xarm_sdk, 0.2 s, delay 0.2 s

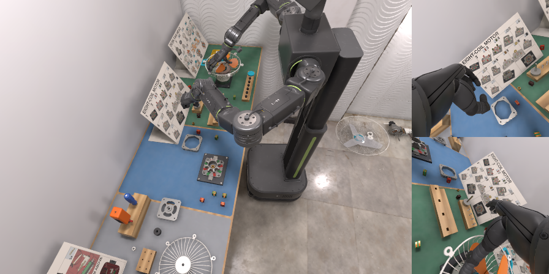R 418 -253 223, 0 -1 -100, 87 49 -1, 81, tips 12 -31 89, 18 110 90, 3 111 91, -10 111 88, -26 105 70. L 543 126 310, -3 -14 -99, -97 25 0, 12, tips 14 -22 90, 15 -56 92, 5 -37 62, -8 -34 55, -18 -34 49. Base. Camera 339 868 1127, 12 -56 -82, -99 -7 -9
right.set_servo_cartesian([417.9, -252.7, 223.4, -179.6, 0.3, 119.1])
right.set_gripper_position(850)
right.move_thumb(12.5, -31.4, 89.0)
right.move_index(18.1, 110.0, 90.0)
right.move_middle(3.2, 110.6, 91.2)
right.move_ring(-10.5, 111.0, 88.1)
right.move_little(-26.4, 105.1, 69.7)
left.set_servo_cartesian([543.0, 125.9, 310.4, -179.8, -8.0, -104.4])
left.set_gripper_position(123)
left.move_thumb(14.1, -22.1, 90.3)
left.move_index(14.6, -56.0, 91.6)
left.move_middle(5.5, -36.7, 61.9)
left.move_ring(-8.5, -33.7, 55.4)
left.move_little(-18.4, -33.7, 49.1)
base.move(0.0, 0.0, 0.0)

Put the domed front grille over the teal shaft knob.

right.set_servo_cartesian([424.2, -136.5, 198.8, -179.7, -0.1, 130.1])
right.move_thumb(13.0, -30.8, 89.6)
right.move_index(18.0, 110.2, 89.9)
right.move_middle(3.2, 110.7, 91.1)
right.move_ring(-10.0, 110.3, 88.5)
right.move_little(-26.0, 104.5, 70.4)
left.set_servo_cartesian([543.0, 126.0, 310.3, -179.8, -8.1, -104.4])
left.set_gripper_position(120)
left.move_thumb(14.0, -22.2, 90.3)
left.move_index(14.8, -56.2, 91.4)
left.move_middle(5.5, -36.8, 62.0)
left.move_ring(-8.5, -33.8, 55.6)
left.move_little(-18.1, -33.9, 48.6)
